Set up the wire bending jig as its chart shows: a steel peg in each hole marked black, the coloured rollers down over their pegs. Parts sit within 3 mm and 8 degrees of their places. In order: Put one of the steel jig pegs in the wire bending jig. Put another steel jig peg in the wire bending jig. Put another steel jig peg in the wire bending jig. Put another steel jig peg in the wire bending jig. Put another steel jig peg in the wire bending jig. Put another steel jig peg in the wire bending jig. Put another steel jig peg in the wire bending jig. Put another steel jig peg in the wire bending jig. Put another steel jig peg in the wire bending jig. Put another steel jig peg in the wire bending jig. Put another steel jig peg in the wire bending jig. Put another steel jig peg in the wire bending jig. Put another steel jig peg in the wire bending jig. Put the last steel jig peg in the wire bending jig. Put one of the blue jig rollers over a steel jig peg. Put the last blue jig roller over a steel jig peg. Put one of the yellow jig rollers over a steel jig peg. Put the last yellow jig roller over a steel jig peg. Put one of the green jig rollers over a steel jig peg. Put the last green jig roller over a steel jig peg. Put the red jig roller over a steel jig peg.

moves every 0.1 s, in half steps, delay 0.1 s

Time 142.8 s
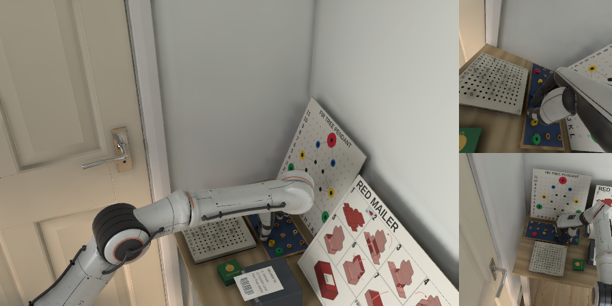C537 R518785529487599498492500600000t521548677i523578678m508561604r486557593l470556584e442709453

Rm500500497l501501497
hold
hold
R498490500
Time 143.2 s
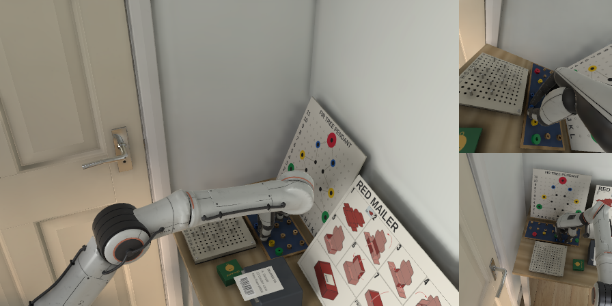C537 R518785529487599499492500600000t521548677i523578678m508562601r486557589l470556580e442709453

R496476499
R488462499
R475456500
R448466504
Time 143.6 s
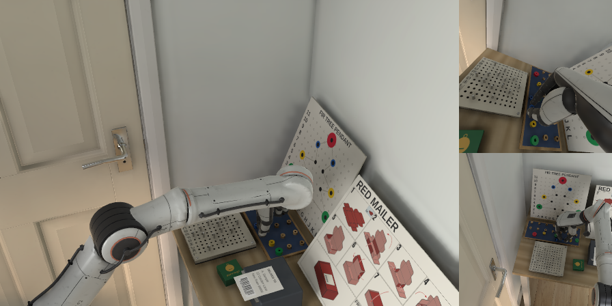C537 R515778529487599499492500600000t521549677i523578678m508562601r486557589l470557580e439707452

R423480504
R421490503
R436496503
R458502502t502505499m500500499r499501499
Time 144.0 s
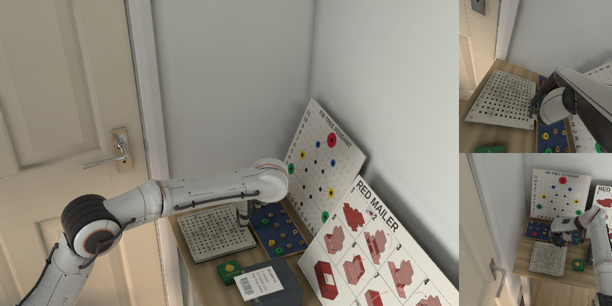C537 R500776530488599499492500600000t521549677i523578678m508562601r486557589l470557580e426698448

R477506501
R490504498
hold
hold
